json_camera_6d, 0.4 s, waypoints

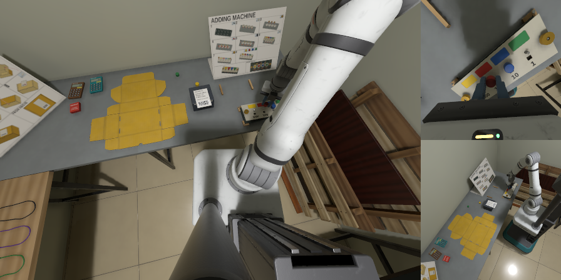R 296 -193 741, -1 37 93, 92 37 -14, 21. Base. Camera 696, 0 -36 -93
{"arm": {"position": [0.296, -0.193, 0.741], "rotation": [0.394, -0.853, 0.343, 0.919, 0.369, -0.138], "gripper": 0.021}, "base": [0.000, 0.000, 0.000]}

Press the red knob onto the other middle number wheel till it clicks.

{"arm": {"position": [0.293, -0.182, 0.747], "rotation": [0.397, -0.853, 0.339, 0.918, 0.372, -0.139], "gripper": 0.000}, "base": [0.000, 0.000, -0.001]}
